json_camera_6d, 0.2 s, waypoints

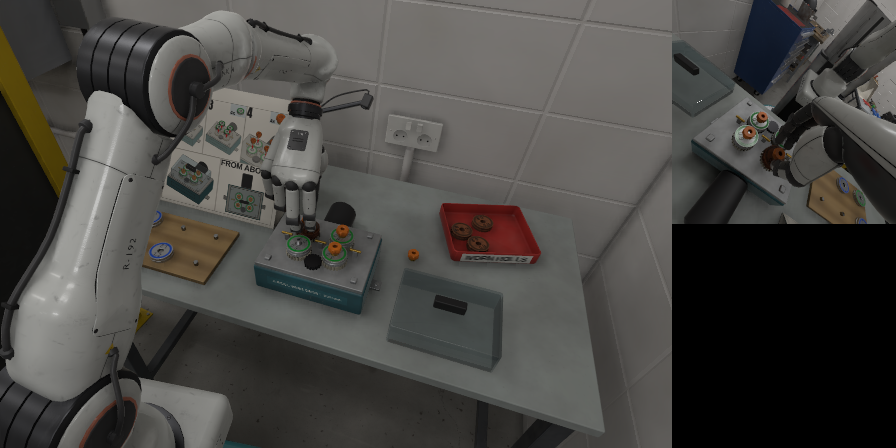R -57 -18 845, -2 73 68, -20 66 -72, 29, tips 21 41 176, 34 92 178, 9 92 178, -14 57 93, -31 55 85. Base. Camera 699, 4 -73 -68
{"arm": {"position": [-0.057, -0.018, 0.845], "rotation": [0.980, 0.149, -0.135, -0.200, 0.662, -0.722], "gripper": 0.029, "thumb": [0.021, 0.041, 0.176], "index": [0.034, 0.092, 0.178], "middle": [0.009, 0.092, 0.178], "ring": [-0.014, 0.057, 0.093], "little": [-0.031, 0.055, 0.085]}, "base": [0.000, 0.000, 0.000]}

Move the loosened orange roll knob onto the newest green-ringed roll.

{"arm": {"position": [-0.058, -0.017, 0.846], "rotation": [0.778, 0.453, -0.436, -0.627, 0.512, -0.588], "gripper": 0.029, "thumb": [0.021, 0.041, 0.177], "index": [0.034, 0.091, 0.178], "middle": [0.009, 0.092, 0.178], "ring": [-0.014, 0.058, 0.093], "little": [-0.030, 0.055, 0.084]}, "base": [0.000, 0.000, 0.000]}
